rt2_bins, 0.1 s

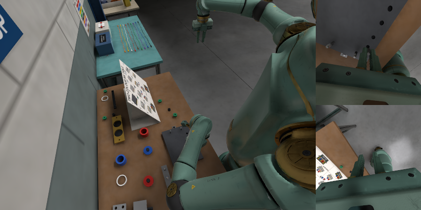R 442 -523 321, 0 0 -100, -87 -50 0, 23. L 263 68 57, 0 0 -100, -54 -84 0, 9. Base. Camera 227 429 806, 35 -55 -76, -89 -44 -10

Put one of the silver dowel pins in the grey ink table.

0 128 128 128 128 128 128 201 128 128 128 128 128 128 254 128 128 128
